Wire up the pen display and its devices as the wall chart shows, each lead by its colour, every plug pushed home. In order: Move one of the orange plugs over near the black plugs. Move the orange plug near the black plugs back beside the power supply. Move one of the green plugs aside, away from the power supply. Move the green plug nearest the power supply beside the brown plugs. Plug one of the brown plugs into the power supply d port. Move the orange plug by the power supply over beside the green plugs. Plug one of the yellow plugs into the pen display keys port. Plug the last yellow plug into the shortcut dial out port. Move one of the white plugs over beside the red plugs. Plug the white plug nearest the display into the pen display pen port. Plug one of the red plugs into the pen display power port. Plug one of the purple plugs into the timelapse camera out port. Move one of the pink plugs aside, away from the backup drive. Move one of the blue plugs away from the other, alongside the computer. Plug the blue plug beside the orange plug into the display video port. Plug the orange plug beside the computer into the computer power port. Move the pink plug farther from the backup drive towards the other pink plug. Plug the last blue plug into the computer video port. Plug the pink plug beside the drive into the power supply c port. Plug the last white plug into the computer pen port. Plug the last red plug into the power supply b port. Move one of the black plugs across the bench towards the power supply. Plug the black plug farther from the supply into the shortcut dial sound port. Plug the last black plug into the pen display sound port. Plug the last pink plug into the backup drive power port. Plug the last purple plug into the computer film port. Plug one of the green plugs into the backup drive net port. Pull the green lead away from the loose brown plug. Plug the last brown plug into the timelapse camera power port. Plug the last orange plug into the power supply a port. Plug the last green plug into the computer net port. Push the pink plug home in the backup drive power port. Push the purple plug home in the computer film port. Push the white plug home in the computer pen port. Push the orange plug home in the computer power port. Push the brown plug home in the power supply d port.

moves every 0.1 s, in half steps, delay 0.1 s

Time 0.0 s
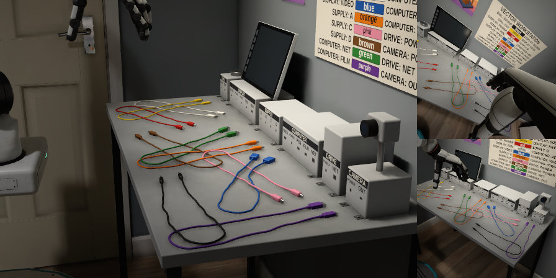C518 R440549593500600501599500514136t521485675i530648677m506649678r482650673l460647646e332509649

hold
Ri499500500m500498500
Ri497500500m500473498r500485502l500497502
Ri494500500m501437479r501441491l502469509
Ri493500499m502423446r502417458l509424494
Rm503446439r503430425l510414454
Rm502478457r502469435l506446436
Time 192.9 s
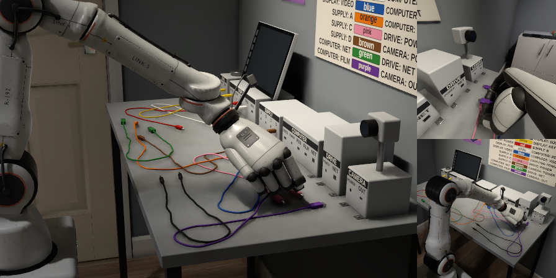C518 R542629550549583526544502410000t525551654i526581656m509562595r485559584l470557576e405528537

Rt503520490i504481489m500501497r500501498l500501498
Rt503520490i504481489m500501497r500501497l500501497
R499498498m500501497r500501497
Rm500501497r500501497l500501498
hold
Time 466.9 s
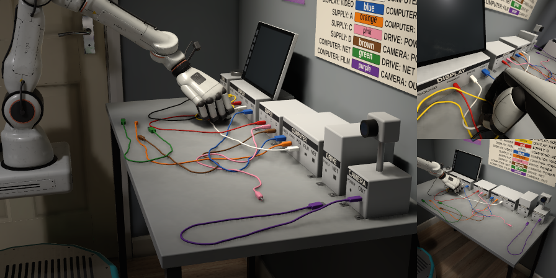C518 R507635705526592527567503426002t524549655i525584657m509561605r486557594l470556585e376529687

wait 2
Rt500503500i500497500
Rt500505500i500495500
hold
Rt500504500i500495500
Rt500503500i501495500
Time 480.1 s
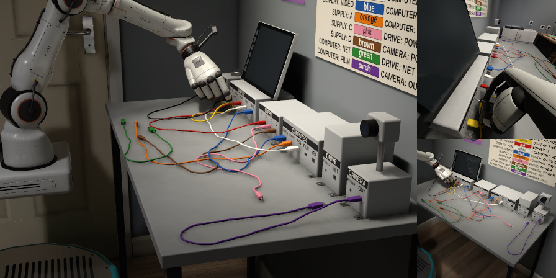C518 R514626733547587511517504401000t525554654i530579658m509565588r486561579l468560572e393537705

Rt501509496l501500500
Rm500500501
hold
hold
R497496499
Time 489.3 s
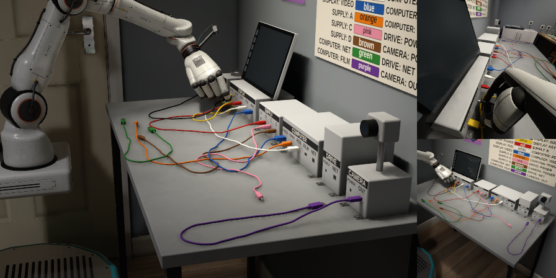C518 R515626734547587511517504401000t523555654i526578658m509564587r485562579l468560571e393537705

Rm500500501
R498498496
R495498496499492503500
R495500496499484507500
R494500494499482507500t501510495i502488493m500499501r500500501l501500501
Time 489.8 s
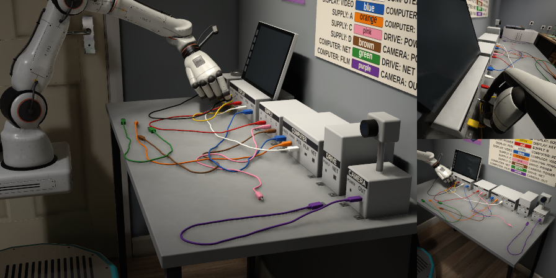C518 R514626734546588513520504402000t524555654i527578658m509565588r486562578l468560571e392536704

R494502494498484505500t501510496i502489493
R495498496499490503500t501510495i502488493
Rt502513494i502486492
Rr500500499
Rt502510496i502489494
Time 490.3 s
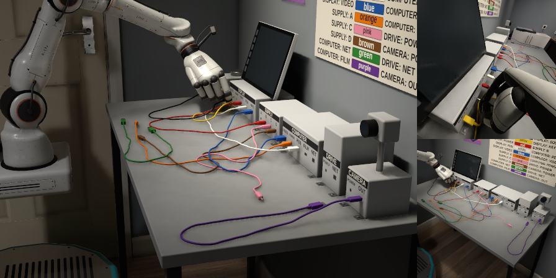C518 R513626733541590516530504405000t524555654i526578658m509564589r486562579l468560572e390535702

hold
R504498500
R507498501t502510495
R510498501
R508498502
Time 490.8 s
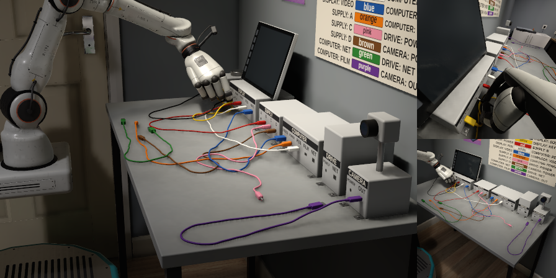C518 R515627733541590516530504405000t524555655i526578658m509564589r486562579l468560572e392536703

Rt502511495i502487493
Rt503513493i503485491
Rt503515492i503483490
Rt504518491i504482489
Rt503520489i501480487
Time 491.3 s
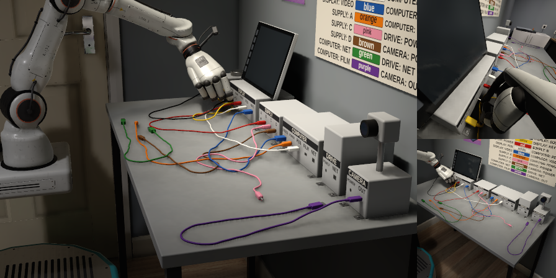C518 R515627734541590516530504405000t524554655i533577658m509564589r486562579l468560572e392536703

Rt504523487i497480487
Ri503478485
hold
R496498497t507521489i504479486
R488498495t507519490i504481488
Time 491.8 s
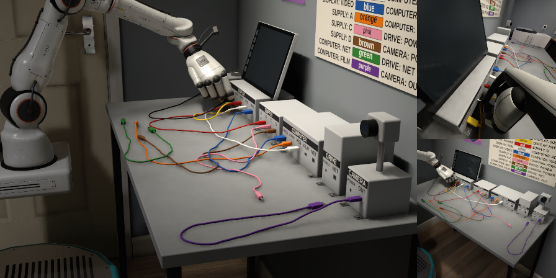C518 R516626734541590516530504405000t519555655i526578659m509564589r486562579l468560572e392536703

R487498493t506514493i503485491m500501498r499501499l500500499
Rt506512495i503488493m500501499
R499498494l501500500
Rr500499500
hold
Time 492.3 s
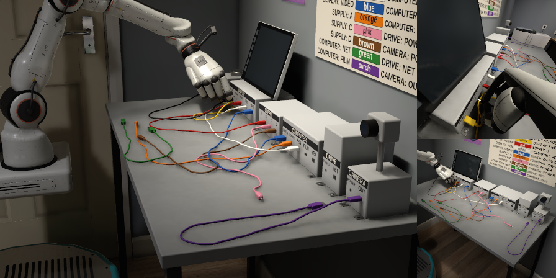C518 R514626733541590516530504405000t522555656i528578659m509565588r485562578l468560571e391535702

R497498499
hold
hold
R498496501
R498494501
R498494501
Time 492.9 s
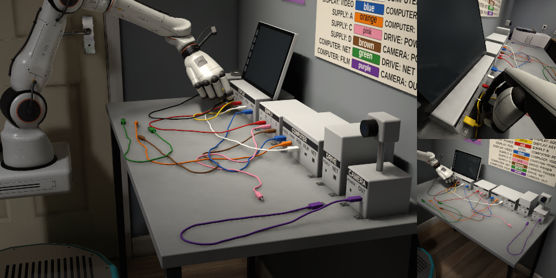C518 R514626733541590516530504405000t523555656i528578659m509565588r485561579l468560571e391535702

hold
hold
hold
R504498498
R506498499
R504496500
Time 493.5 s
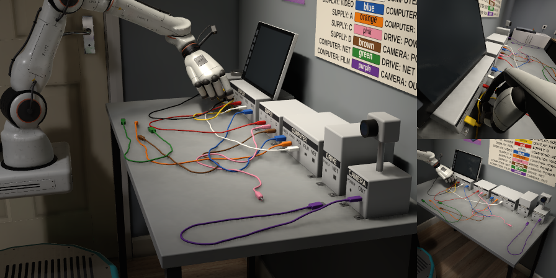C518 R515626733541590516530504405000t523555656i528578659m509565588r485561579l468560571e391536703

hold
Rt503513493i501486492m500499501l501500501
Rt503515492i501484491
R496498497t504518490i502482488
R477496494498498501500t504514492i502485491m500501499
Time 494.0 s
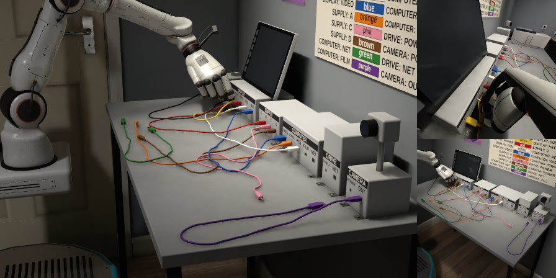C518 R515626734541590516530504405000t522555656i526578659m509564589r485561579l469560572e391536703

R456494494498496501500t504512494i503487493
R444500498498492501500t504513493i503486492m500501500
R447510503498488501500t504515492i503484491m500499501
R456514510498480501500t504517490i503483489
R460512515499472503500t505520489i504481487
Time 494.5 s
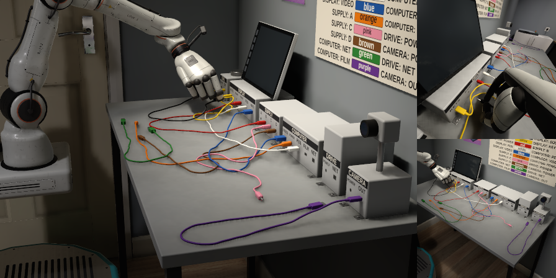C518 R504627734539590518537502407000t522555656i526577659m509564589r485561579l469560572e381531698

R467510515499470503500t505522488i505479486
R474508514501468502500t505523486i505477484
R475508516501466502500
R475506513500468500500
R479508516502468499500
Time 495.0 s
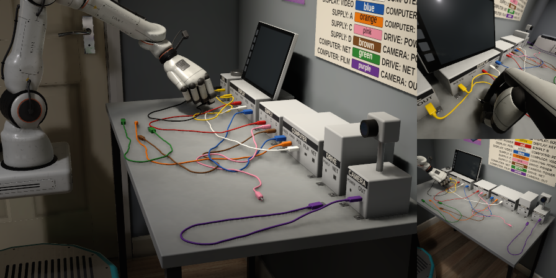C518 R495630739531591528563502422000t522555656i526577659m509564589r485561579l469560572e372529692

R482510517503466501500
R487512518501468502500
R492510518500472500500
R494508514502478499500
R494506510502484499500
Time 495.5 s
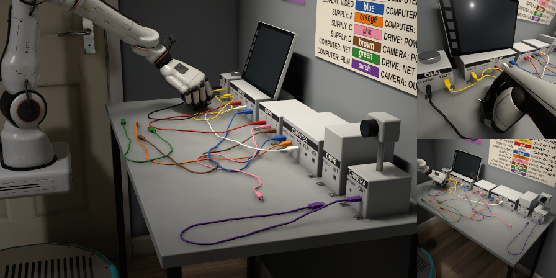C518 R491633745522591536583502444000t522555656i526578659m509564589r485561579l469560572e369528689

R496504505501492502500
hold
R499504498500500500500
hold
hold
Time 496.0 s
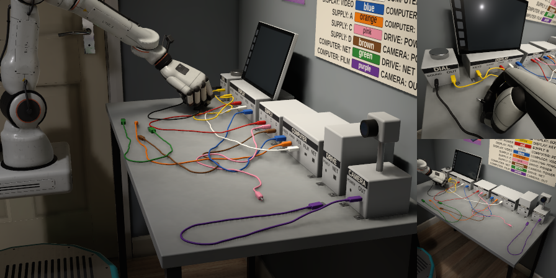C518 R490633746520591537586502449000t522555656i526578658m509564589r485561579l469560572e369528689

Rt504518490i504482489
Rt501506497i501494497
Rt500499500i500501500l500500501
Rt500498500l500500501
Rt500498500i500502500l501500500
Rt500497500i500503500l501500500
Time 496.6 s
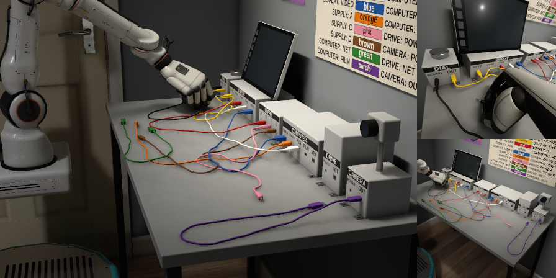C518 R490634746520591537586502448000t522553656i526579658m509564589r485561579l468560572e369528689

Rt500494500i499507500m500499503r500499502l501499501
Rt502493500i499508499m500499508l500500504
Rt502496499i500504498m500497510r500497509l501499505
Rt502501499i500500499m500499510r500498505l502497508
Rm499500508r500498509
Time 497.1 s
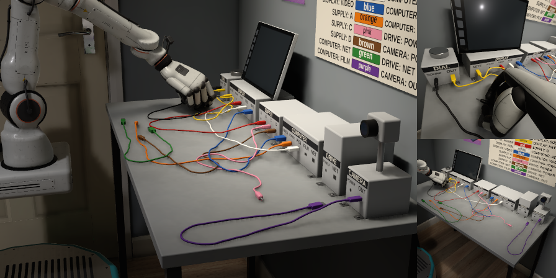C518 R490634746520591537585502448006t524547655i525586657m509561599r486558586l469558578e369528689

Rm499500503r500499507l500500504
Rm500500503r500499506l500500503
hold
Rm500501502
R499492498l501499501
R499458494500502500500
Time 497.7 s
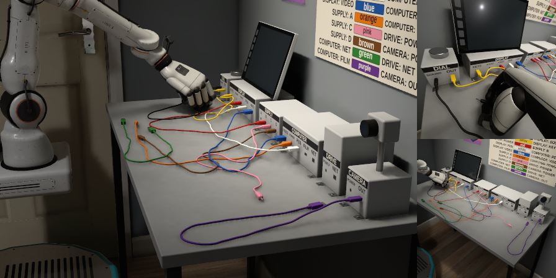C518 R490634746520591537585502448004t524549655i525586657m509561605r486557593l469556583e369528689

R500426484500508500500
R503430460500518500500
R507458437500528500500m500500501
R509476425499534498500
R509482420497534499500
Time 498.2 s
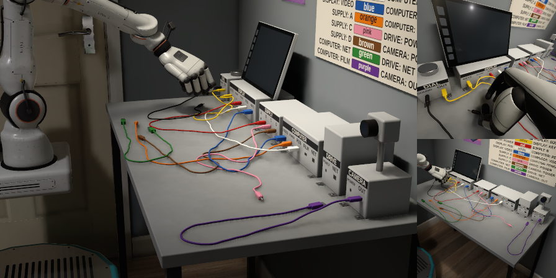C518 R492620736526590534576502435004t524549655i525586657m509562605r486557594l470555584e362527685

R513490414497528499500
R513494407497522499500
R512498412497516499500
R510500422497512499500
R508502439500510500500
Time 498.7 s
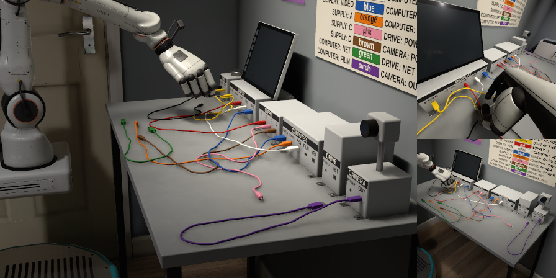C518 R496618712533591526561501421004t524549655i525586657m509561605r486557594l470555584e361527684

R507500458
R503498476497504499500
hold
R499500498
hold
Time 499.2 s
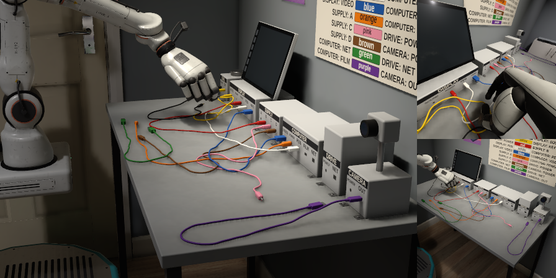C518 R497618705534591525558500418004t524549655i525586657m509561605r486557594l470555584e360527683

hold
hold
R523526492500496504500t500501500i500498499m500500499
R545554487498494508500t500503499i500496498m500500497r500501497l500501498
R545560487498494508500t500501499i500498499m500501500r500501500l501500500
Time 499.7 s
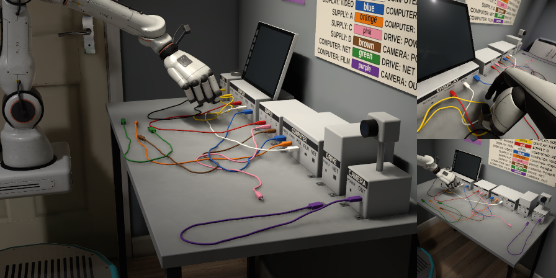C518 R502624703531592525560502420002t525550654i525584656m509561604r486557593l470556584e367527685

R531548490t500500501r500500501l500500501
R515536494500498500500t500499501i500501501
R505528497m500500501l500500501
R501522497
R499516498
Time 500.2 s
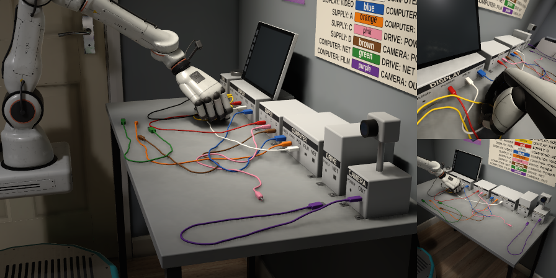C518 R507635702528593525561503421002t524550655i526584657m509562605r486557594l469556585e376529687

hold
hold
hold
hold
Rt500501500i500498500
Rt499505500i500495500
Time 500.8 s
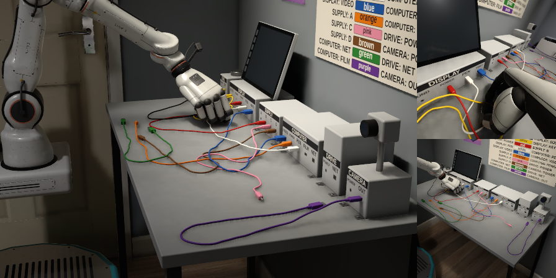C518 R507635702529593525561502421002t525550654i526584656m509562605r486557594l469556585e376529687

hold
Ri500495500
Rt500503500i500495500
hold
Rt500503500i501495500
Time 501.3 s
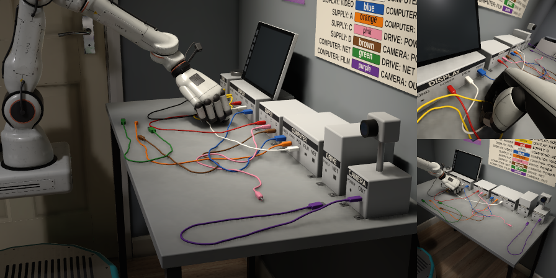C518 R507635702529593525561502421000t524555654i526578657m509562605r486557594l469556585e376529687

Rt500503500i501495500
Rt500504500
Rt500501499i500498499
Rt500505498i500495497m500500498r500500497l501500498
Rt501508496i502491495m500499495r500500496l501501496
Rt501510496i502490495r500500496
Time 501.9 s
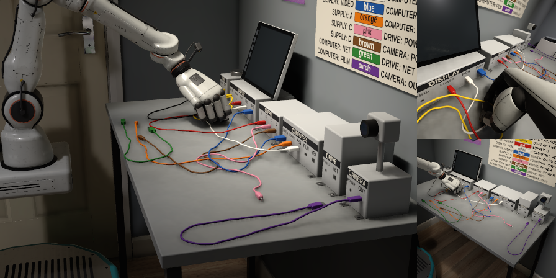C518 R507635702529593525561502421000t525556654i526575657m509562604r486557592l470556584e376529687

Rm500500495r500500496l501501496
Rm500500495r500500496l501501497
Rr500501496l501501497
Rm500500496r500501496l500501497
Rm500500496r500501496l500501497
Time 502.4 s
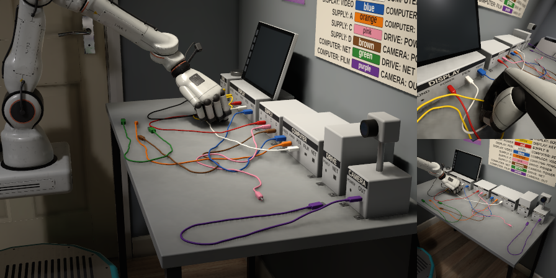C518 R507635702529593525561502421000t525557654i527573656m509561596r486557586l470558578e376529687

R491492496501498502500m500500496r500501496l500501497
R480478493501496502500m500501496r500501496l500501497
R471476488500492500500t500508496i501493496l500501497
R466486487500486500500t500505498i501495498m500502498r499502498
R461496487500482500500i501495497m500502498
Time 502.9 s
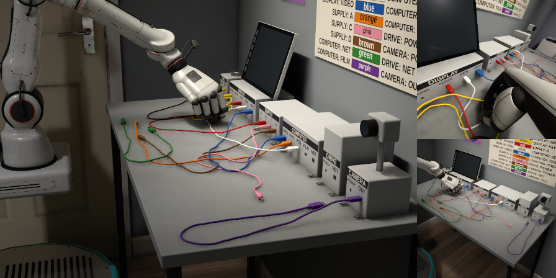C518 R502632701527593526565503424000t525557654i527574657m509562590r486559581l469559573e369528685

R460498485500482500500t500507497i501494497r499502499
R460500485500482500500t500508496i501492496
R464500488501480502500i502492495
R470500491501482502500t501509495i502491495
R477500492500486500500
